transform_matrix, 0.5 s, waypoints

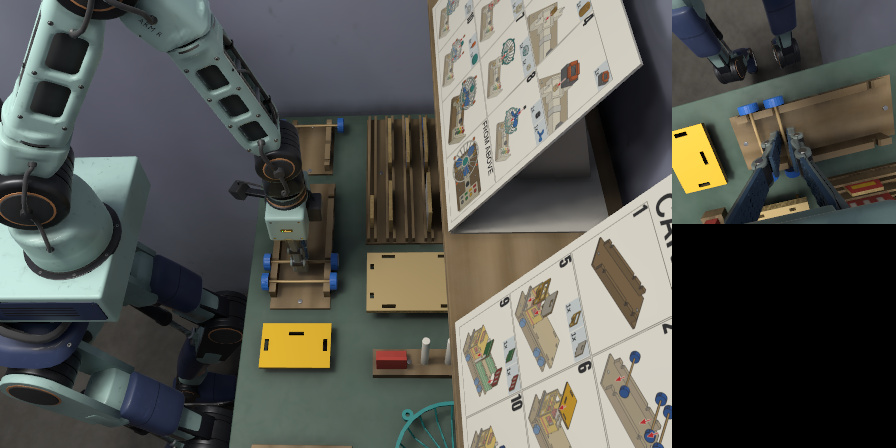R 362 59 31, 0 0 -100, 0 100 0, 13. Base. Camera 515 -562 1024, -8 57 -82, 100 3 -7
matrix: -1.000 0.004 0.002 0.362 0.004 1.000 -0.002 0.059 -0.002 -0.002 -1.000 0.031; gripper: 0.013
base: 0.000 0.000 0.000

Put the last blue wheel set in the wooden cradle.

matrix: -1.000 0.004 0.004 0.362 0.004 1.000 0.013 0.101 -0.004 0.013 -1.000 0.066; gripper: 0.014
